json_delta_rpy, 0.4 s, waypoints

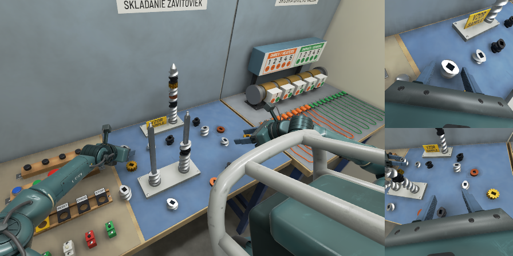R 450 -292 145, 71 29 -64, 38 -93 0, 62. L 674 101 28, 57 -49 -66, -65 -76 0, 62. Base. Camera 61 175 651, 65 -41 -64, -48 -87 7

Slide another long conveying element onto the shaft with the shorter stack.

{"right": {"position": {"x": -0.1, "y": 0.0, "z": 0.0}}, "left": {"position": {"x": 0.7, "y": -1.0, "z": -9.9}, "rotation": {"roll": 0.0, "pitch": -0.1, "yaw": 0.1}}}
